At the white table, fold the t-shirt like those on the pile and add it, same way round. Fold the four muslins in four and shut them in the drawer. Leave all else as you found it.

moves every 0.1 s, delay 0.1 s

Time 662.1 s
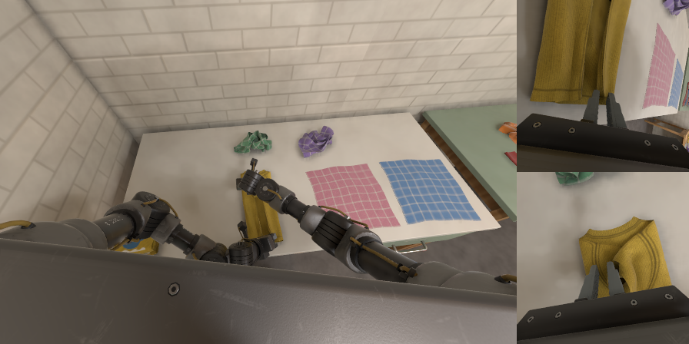C557 R493696360491588546599505510016e556629285 L518696301547576546582444509014e426629299 E506557

R494499500499500505500 L495502499496501511500
R493499499499500505500 L495502499496502511500
R491500498500500505500 L494502499496502511500
R490500498500500506500 L492502499495501511500
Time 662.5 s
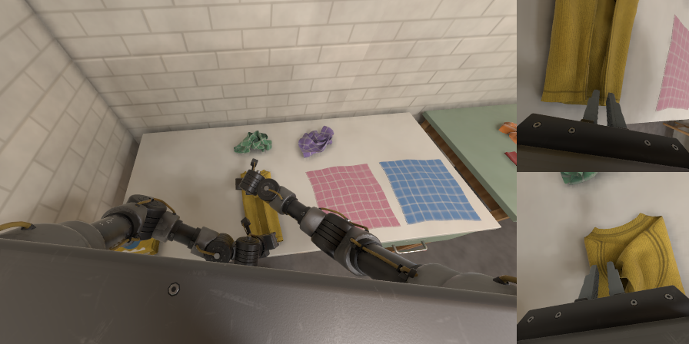C557 R491696360485588545599512510016e555630284 L516697301535584541590458510014e424630296 E506557

R490500498499500506500 L492502499495501511500
R492499499499500505500 L493501499496501510500
R494498499500499503500 L494499500497501508500
R496494500 L495495501498501506500
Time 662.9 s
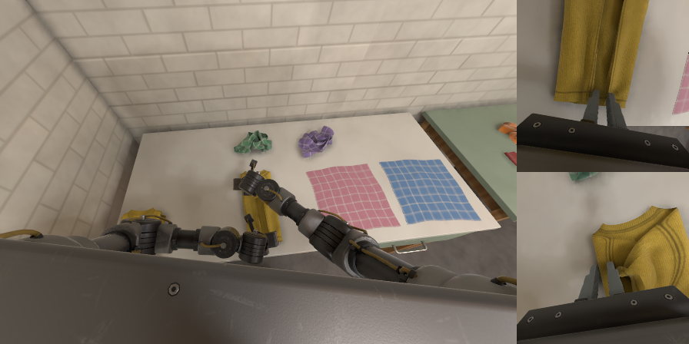C557 R487696359478587545597520510016e554631282 L513697301521592534596474510014e425638281 E506557

R497490500500500501500 L496491502499500505500
R498486500 L497488503500500504500
R500485499 L497487503500500503500
R500486499 L498487503500500502500
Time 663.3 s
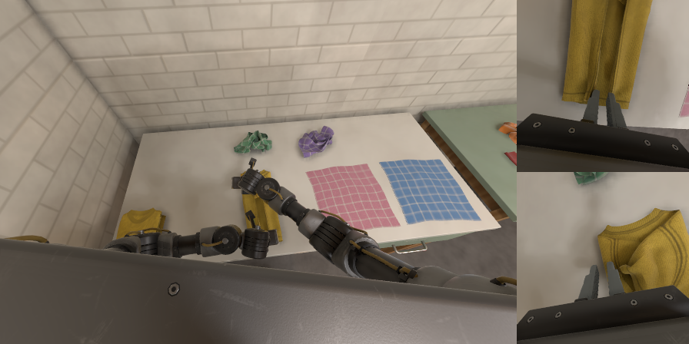C557 R486691359476586545597521510016e554631282 L511694302515593532598481510014e426641274 E506557

R501489500 L498489503500500502500
R507492501500500499500 L495492503
R514494501500500498500 L489494504500500502500
R523493501499500497500 L482493506500499502500
